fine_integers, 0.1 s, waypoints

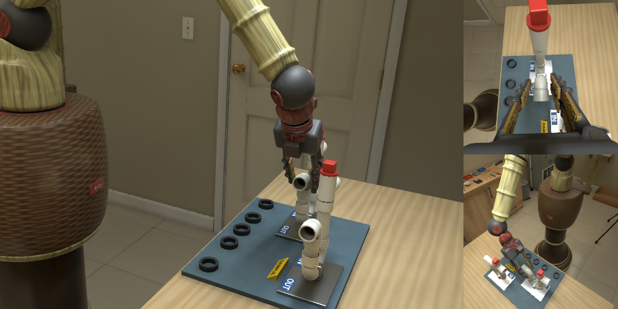R 692 92 168, 8 51 -86, 99 -14 0, 46. Camera 800 -898 585, -26 90 -35, 96 29 4
69243,9179,16788,-20644,-17881,-5802,4619

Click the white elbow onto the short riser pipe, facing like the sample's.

68576,7937,18788,-20625,-17852,-5795,4624
